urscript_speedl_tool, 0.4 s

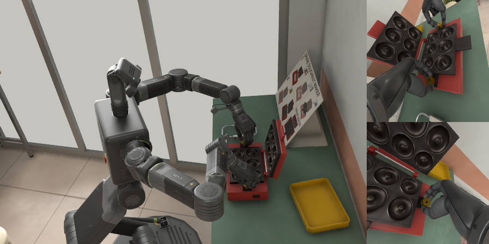R 96 1287 1164, -1 100 0, 97 1 -23, 19, tips 16 30 124, 24 64 125, 6 64 125, -10 40 62, -21 39 55. L 111 1285 1420, 0 100 1, -52 -1 85, 20, tips 15 -30 123, 24 -64 125, 6 -65 125, -10 -40 60, -21 -39 54. Base. Camera 1372, -8 62 78, 99 12 0

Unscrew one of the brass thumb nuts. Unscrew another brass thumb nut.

speedl(in_tool([0.000, -0.002, 0.000, 0.01, 0.00, -1.58]), a=5) # right
rq_move(242) # right
set_thumb([0.000, 0.000, 0.000]) # right
set_index([0.000, 0.000, 0.000]) # right
set_middle([0.000, 0.000, 0.000]) # right
set_ring([0.000, -0.001, -0.009]) # right
set_little([-0.002, 0.001, -0.005]) # right
speedl(in_tool([0.000, 0.000, 0.001, 0.01, 0.01, -1.57]), a=5) # left
rq_move(243) # left
set_thumb([0.000, 0.000, 0.000]) # left
set_index([0.000, 0.000, 0.000]) # left
set_middle([0.000, 0.000, 0.000]) # left
set_ring([0.000, -0.003, -0.005]) # left
set_little([-0.002, 0.000, -0.003]) # left
set_base([0.000, 0.000, 0.000])
